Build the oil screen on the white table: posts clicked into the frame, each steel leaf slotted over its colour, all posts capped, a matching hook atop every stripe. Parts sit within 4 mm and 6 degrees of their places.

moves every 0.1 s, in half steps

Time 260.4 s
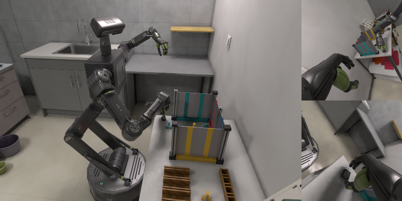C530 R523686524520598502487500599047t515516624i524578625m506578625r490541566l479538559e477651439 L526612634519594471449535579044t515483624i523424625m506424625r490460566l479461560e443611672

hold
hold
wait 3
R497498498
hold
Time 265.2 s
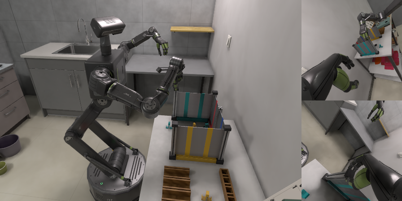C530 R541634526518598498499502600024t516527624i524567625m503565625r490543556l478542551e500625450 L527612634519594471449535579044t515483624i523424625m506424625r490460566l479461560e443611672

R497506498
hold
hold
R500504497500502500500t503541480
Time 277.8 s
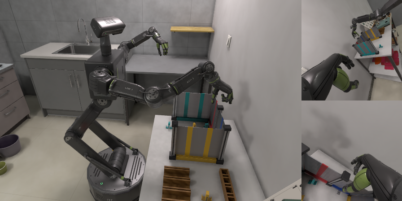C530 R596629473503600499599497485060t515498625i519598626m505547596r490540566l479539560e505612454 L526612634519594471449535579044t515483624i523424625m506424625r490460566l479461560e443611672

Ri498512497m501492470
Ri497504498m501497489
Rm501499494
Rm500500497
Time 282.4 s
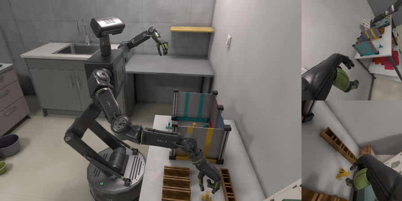C530 R560679377491594469596500473016t515525624i515568625m506544574r490540566l479539560e469631419 L526611634519594471449535579044t515483624i523424625m506424625r490460566l479461560e443611672

R499498502
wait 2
R497510500500498500500t500505500i500496500
R497524500498496499500
R497524500i500496500
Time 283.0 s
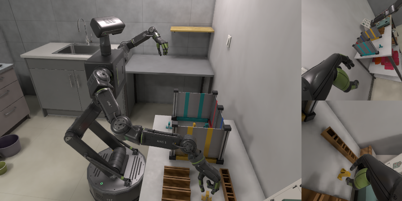C530 R560681377492594468597500474012t515528624i515566625m506544574r490540566l479539560e469632420 L526611634519594471449535579044t515483624i523424625m506424625r490460566l479461560e443611672

R497516500t500504500i500496500
R499508502t500503500i500496500
Rt500503500i500496500
Rt500504500i500495500
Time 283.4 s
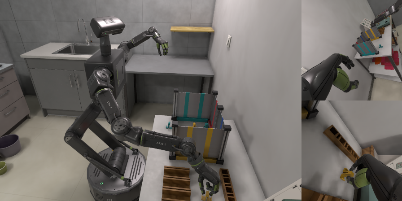C530 R560684378492594468597499474006t515532624i516562625m506544574r490540566l479539560e469633420 L526611634519594471449535579044t515483624i523424625m506424625r490460566l479461560e443611672

Rt500504500i500495500
Rt500504500i501495500
R498494499t499500500i500499500
R498484499500498500500t500504498i501495498m500500499l500500499
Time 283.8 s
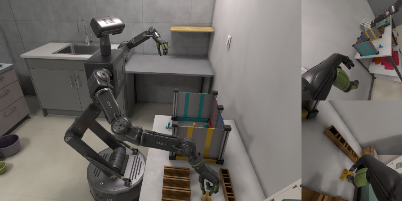C530 R560684378492594468597499474002t515534625i516558626m506544574r490540566l479539560e469633420 L526611634519594471449535579044t515483624i523424625m506424625r490460566l479461560e443611672

R497474500500496500500t501509497i501491497m500500497r500500497l500500497
R495464506500488500500t502512496i502489496l501500497e486482485
R494458515500478500500m500500497r500500497
R491452526500470500500m500500497r500500497l501501497
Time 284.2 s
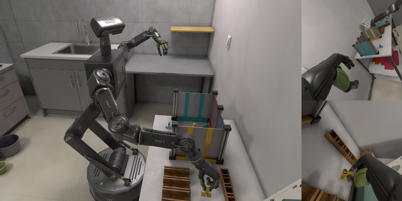C530 R560677379495594467599500483000t515535624i516557625m506544571r490540563l479539557e466630417 L527611634519594471449535579044t515483624i523424625m506424625r490460566l479461560e443611672

R489452534502466501500m500500497
R487448540502462501500m500500497r500500497
R486450545500462500500m500500497r500500497l500500498
R487450548501462498500
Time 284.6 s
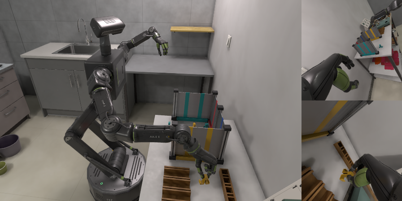C530 R558667387504594466599500510000t515535624i516557625m506544568r490540560l479540554e459626413 L526611634519594471449535579044t515483624i523424625m506424625r490460566l479461560e443611672

R487452548503462500500m500500497r500501497l500500498
R485452546502462501500
R484450548502462501500m500500497l500501498
R484450548502462501500
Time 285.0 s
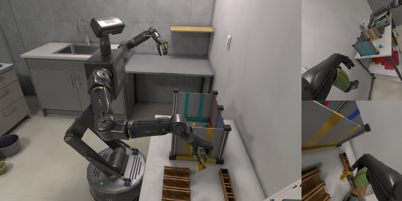C530 R555657398513594469592500538000t515535624i516557625m506544565r490541557l479540552e455623411 L526611634519594471449535579044t515483624i523424625m506424625r490460566l479461560e443611672

R483450545500462500500m500501498r499501499l500501499
R483450545501462498500
R483450545503462500500
R483452545502462501500
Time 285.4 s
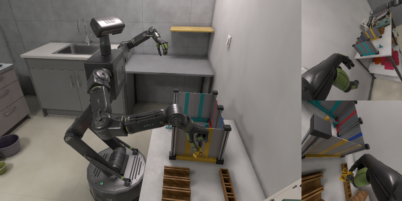C530 R552646408522594474578499563001t515535624i516557625m506545563r490542556l478541551e453620409 L526611634519594471449535579044t515483624i523424625m506424625r490460566l479461560e443611672

R486452545500462500500
R488454546500462500500
R489454544502462501500
R489456544502462501500
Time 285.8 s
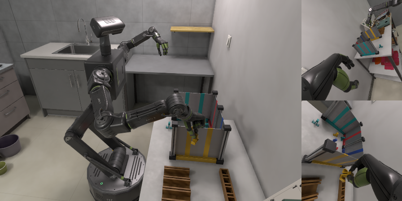C530 R549637418528594481557500582001t515535624i516557625m506545563r490542556l478541551e457619410 L526611634519594471449535579044t515483624i523424625m506424625r490460566l479461560e443611672

R491458546502462501500
R491462546500462500500
R492464547500464500500
R492472544500466500500
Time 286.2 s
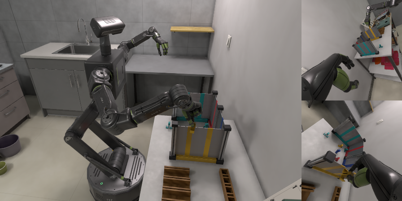C530 R548628429533594489532500595001t515535624i516557625m506545563r490542556l478541551e463617412 L526611634519594471449535579044t515483624i523424625m506424625r490460566l479461560e443611672

R494484538500470500500
R495498526502478501500
R498510513502484501500
hold
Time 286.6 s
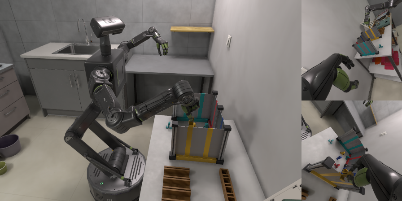C530 R547628435534594496514499599001t515535624i516557625m506545563r490542556l478541551e467617414 L526611634519594471449535579044t515483624i523424625m506424625r490460566l479461560e443611672

R497504500
hold
hold
R497504498505504496500t503511497r500501499l500501500e483502492
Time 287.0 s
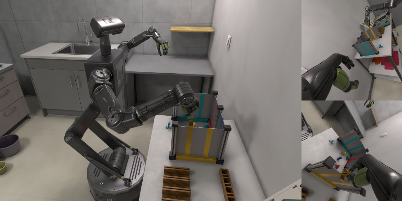C530 R547628435534594496513499599001t515535624i516557625m506545563r490542556l478541551e467618414 L526611634519594471449535579044t515483624i523424625m506424625r490460566l479461560e443611672

R497512498509508494500
R496512499508506496500
R497506500
R498510499
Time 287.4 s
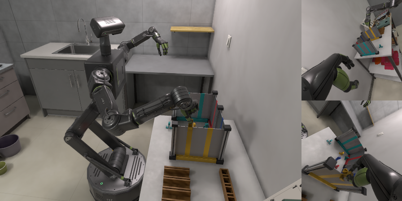C530 R547631435536593499517494598001t517535624i516557625m506545563r490543556l478542551e463619413 L526611634519594471449535579044t515483624i523424625m506424625r490460566l479461560e443611672

R498512499
R498508499
hold
hold
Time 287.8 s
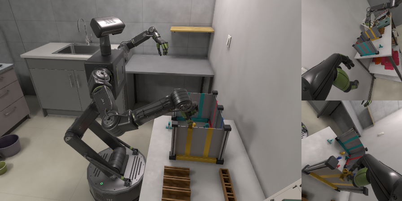C530 R547633435536593499517494598001t517535624i516557625m506545563r490543556l478542551e462620413 L526611634519594471449535579044t515483624i523424625m506424625r490460566l479461560e443611672

R499510502498496499500
R499522502496492499500
R499526502496492499500
R500522500496492499500
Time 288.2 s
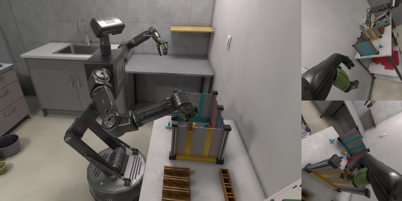C530 R547636435537593499513496599001t517535624i516557625m506545563r490543556l478542551e462621413 L526611634519594471449535579044t515483624i523424625m506424625r490460566l479461560e443611672

R500512500
R498504499498498499500
R498500499
Rt500510497
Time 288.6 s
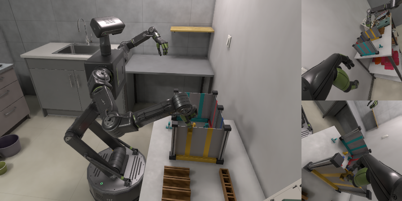C530 R547638435538593498510498599001t517535624i516557625m506545563r490543556l478542551e463622413 L526611634519594471449535579044t515483624i523424625m506424625r490460566l479461560e443611672

Rt500508498i501492498
Rt500503499i500497499
R498498499t501499500i500501500
Rt501497500i500503500
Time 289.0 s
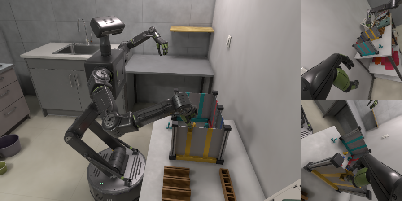C530 R547638435537593498510498599002t516534624i516558626m506545563r490543556l478542551e463622413 L526611634519594471449535579044t515483624i523424625m506424625r490460566l479461560e443611672

R498494499t501495500i500505500
R500482500t499491500i499509500m500498503r500500503l501498503
R500466500t499494500i499507500m500499503r500499503l500499503
R498452499m500499507r500498507l500499504
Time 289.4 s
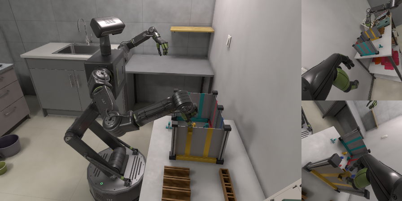C530 R547634435537593498510498599013t516527624i516566626m506544565r490542558l478541553e464620413 L526611634519594471449535579044t515483624i523424625m506424625r490460566l479461560e443611672

R497446500t499500500m500500504r500499503l500499502
R497456500t499500500l501497504
R500472500m500500502r500500502l501498503
R498486499m500500502l501499503
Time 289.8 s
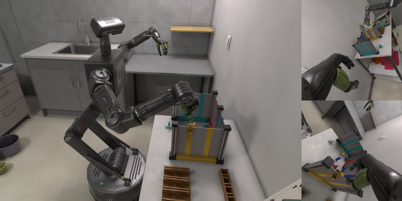C530 R547626435537593498510498599014t515527624i515567626m506544569r490541562l478538557e467617414 L526611634519594471449535579044t515483624i523424625m506424625r490460566l479461560e443611672

Rm500500502
R498498499m500500502r500500502l500500501
Rm500500502r500500502l500501501
Rm500500502 L498496499
R497488500m500500502r500500502e497486498 L498488499e500490500
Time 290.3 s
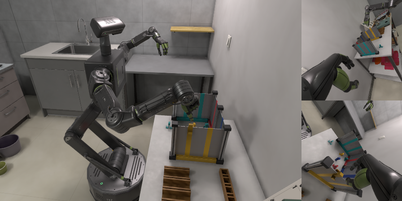C530 R547625435537593498510498599014t515527624i515567626m507543573r490541565l478539559e467617414 L526611634519594471449535579044t515483624i523424625m506424625r490460566l479461560e443611672

R497472500r500499501e497470498 L497472500e500474500
R498456499e500458500 L497456500e500460500
R498452499e502454501 L498450499e500454500
R498454499e500454500 L498454499e500454500
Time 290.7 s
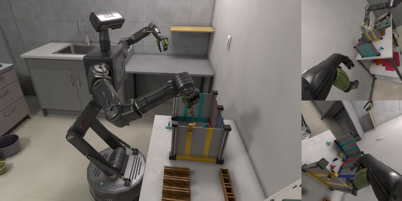C530 R547616435537593498510498599014t515527624i515567626m507543574r490540566l478539559e467609414 L526602634519594471449535579044t515483624i523424625m506424625r490460566l479461560e443604672

R498466499e498462499 L498466499e497462500
R497482500e498480499 L497482500e496478499
Le500494500
hold
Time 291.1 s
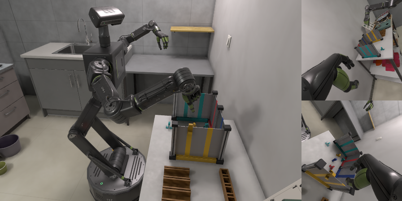C530 R547613435537593498510498599014t515527624i515567626m507543574r490540566l478539559e466604414 L526599634519594471449535579044t515483624i523424625m506424625r490460566l479461560e442599672

hold
hold
R503506510500498500500t500496500i500503500
R507518523t500495500i500505500
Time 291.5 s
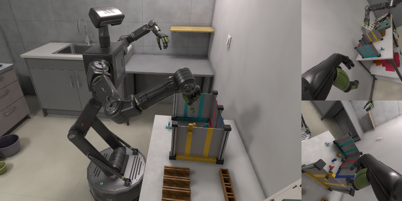C530 R548614437537593499509498600016t515525624i515569626m507543574r490540566l478539559e467604414 L526599634519594471449535579044t515483624i523424625m506424625r490460566l479461560e443599672

R514536541500494500500
R517548553500492500500
R520560563500492500500
R522566567499492502500
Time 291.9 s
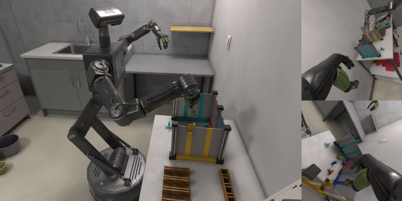C530 R552626449537593500504498600021t515522624i515572626m507543574r490540566l478539559e470610417 L527599634519594471449535579044t515483624i523424625m506424625r490460566l479461560e443599672

R522568570499490502500
R522568570500490500500
R522568570500490500500
R524568568500490500500e529526532
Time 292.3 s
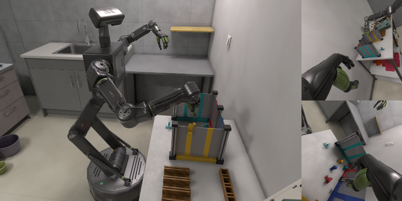C530 R558641464535593502497499600021t515522624i515572626m507543574r490540566l478539559e475617423 L527599634519594471449535579044t515483624i523424625m506424625r490460566l479461560e443599672

R524568568500490500500
R524566568500490500500
R522568570500490500500
R522568567500490500500
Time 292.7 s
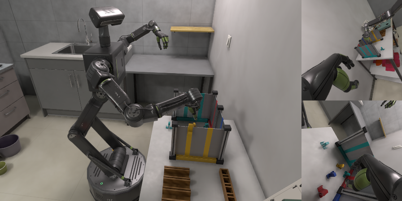C530 R563656479534594505490499599021t515522624i515572626m507543574r490540566l478539559e482623432 L527599634519594471449535579044t515483624i523424625m506424625r490460566l479461560e442599672

R522570567498490499500
R523568565498490499500
R521564559500492500500
R517560550500492500500
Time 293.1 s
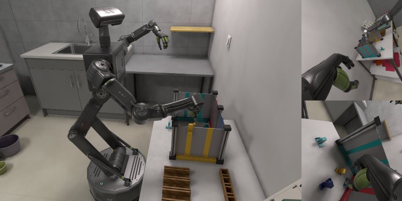C530 R569671493534594507483499599021t515522624i515572626m507543574r490540566l478539559e489629443 L527599634519594471449535579044t515483624i523424625m506424625r490460566l479461560e442599672

R511548536500494500500
R506534522500496500500
R501516508
R499504502
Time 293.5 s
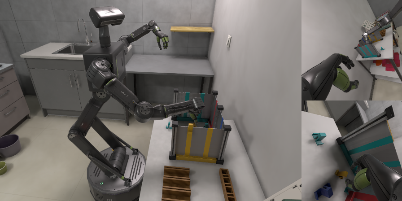C530 R570677497533594507480499598021t515522624i515572626m507543574r490540566l478539559e491631450 L526599634519594471449535579044t515483624i523424625m506424625r490460566l479461560e442599672

hold
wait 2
R498512496t500505500i500494500
R498528496503498500500
R497528498i500494500
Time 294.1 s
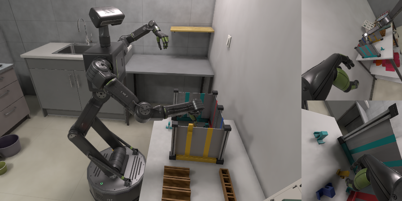C530 R570680497533594508480499598016t515525624i515568626m507543574r490540566l478539559e491632451 L526599634519594471449535579044t515483624i523424625m506424625r490460566l479461560e442599672

R498518499t500504500i500494500
R498508499t500503500i500494500
Rt500503500i500494500
Rt500504500i500494500
